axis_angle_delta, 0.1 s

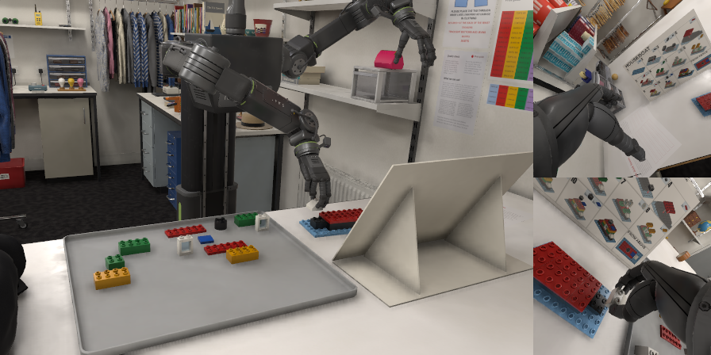R 531 -43 79, 0 0 -100, 97 -25 0, 26, tips 13 19 104, 20 57 105, 5 58 105, -9 35 47, -18 35 42. L 499 300 424, 0 0 -100, -100 0 0, 81, tips 13 10 103, 18 -89 104, 3 -89 105, -11 -90 102, -24 -88 86. Base. Camera 1326 -808 471, -76 58 -29, 59 81 5

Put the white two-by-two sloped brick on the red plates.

right position: -0.2 1.8 -1.4; rotation: 0.83 -0.26 0.49 0.3; gripper: 1.1; thumb: 0.3 2.9 -1.1; index: -0.2 -1.6 -0.5; middle: 0.0 -1.4 -0.5; ring: 0.0 0.0 0.0; little: 0.0 0.0 0.0
left position: 0.0 0.0 0.0
base: 0.0 0.0 0.0
